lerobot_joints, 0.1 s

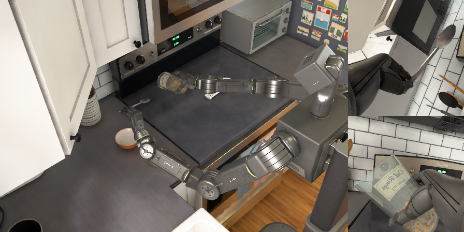R joints 68 2 -67 56 -5 -42 103, 758 69 169, 60 46 -66, 80 -33 50, 76, tips 13 -6 104, 17 83 105, 3 82 107, -10 82 104, -23 89 85. L joints 32 20 11 69 -34 32 24, 701 388 227, 99 16 4, -3 45 -89, 0, tips 13 -34 104, 17 -45 106, 3 -43 104, -11 -40 102, -23 -40 92. Torso joints 784. Camera -360 982 1293, 57 -46 -68, -66 -75 -4
{"right_j1.pos": 68.1, "right_j2.pos": 1.9, "right_j3.pos": -66.9, "right_j4.pos": 56.3, "right_j5.pos": -5.4, "right_j6.pos": -42.0, "right_j7.pos": 103.2, "right_grip.pos": 94, "right_thumb_x.pos": 13.1, "right_thumb_y.pos": -6.1, "right_thumb_z.pos": 104.1, "right_index_x.pos": 17.4, "right_index_y.pos": 83.5, "right_index_z.pos": 104.9, "right_middle_x.pos": 3.4, "right_middle_y.pos": 81.6, "right_middle_z.pos": 106.7, "right_ring_x.pos": -10.5, "right_ring_y.pos": 82.3, "right_ring_z.pos": 103.5, "right_little_x.pos": -23.2, "right_little_y.pos": 89.1, "right_little_z.pos": 84.7, "left_j1.pos": 31.5, "left_j2.pos": 20.0, "left_j3.pos": 11.2, "left_j4.pos": 69.3, "left_j5.pos": -34.4, "left_j6.pos": 32.3, "left_j7.pos": 24.3, "left_grip.pos": 0, "left_thumb_x.pos": 13.4, "left_thumb_y.pos": -33.9, "left_thumb_z.pos": 103.5, "left_index_x.pos": 17.3, "left_index_y.pos": -44.8, "left_index_z.pos": 106.2, "left_middle_x.pos": 3.2, "left_middle_y.pos": -42.9, "left_middle_z.pos": 104.2, "left_ring_x.pos": -10.7, "left_ring_y.pos": -39.7, "left_ring_z.pos": 102.0, "left_little_x.pos": -23.1, "left_little_y.pos": -39.5, "left_little_z.pos": 92.0, "t1.pos": 784.0}

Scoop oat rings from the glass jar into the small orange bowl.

{"right_j1.pos": 72.9, "right_j2.pos": -1.4, "right_j3.pos": -73.1, "right_j4.pos": 52.2, "right_j5.pos": -3.1, "right_j6.pos": -45.7, "right_j7.pos": 96.0, "right_grip.pos": 75, "right_thumb_x.pos": 13.5, "right_thumb_y.pos": 39.0, "right_thumb_z.pos": 102.1, "right_index_x.pos": 17.1, "right_index_y.pos": 62.6, "right_index_z.pos": 106.9, "right_middle_x.pos": 4.0, "right_middle_y.pos": 52.7, "right_middle_z.pos": 102.3, "right_ring_x.pos": -9.7, "right_ring_y.pos": 78.9, "right_ring_z.pos": 103.6, "right_little_x.pos": -23.2, "right_little_y.pos": 89.1, "right_little_z.pos": 84.7, "left_j1.pos": 32.1, "left_j2.pos": 20.1, "left_j3.pos": 11.2, "left_j4.pos": 68.5, "left_j5.pos": -34.4, "left_j6.pos": 33.9, "left_j7.pos": 23.8, "left_grip.pos": 0, "left_thumb_x.pos": 13.2, "left_thumb_y.pos": -58.4, "left_thumb_z.pos": 91.4, "left_index_x.pos": 15.5, "left_index_y.pos": -23.4, "left_index_z.pos": 96.1, "left_middle_x.pos": 3.7, "left_middle_y.pos": -38.4, "left_middle_z.pos": 101.8, "left_ring_x.pos": -9.0, "left_ring_y.pos": -34.9, "left_ring_z.pos": 99.8, "left_little_x.pos": -23.0, "left_little_y.pos": -39.5, "left_little_z.pos": 92.0, "t1.pos": 784.3}
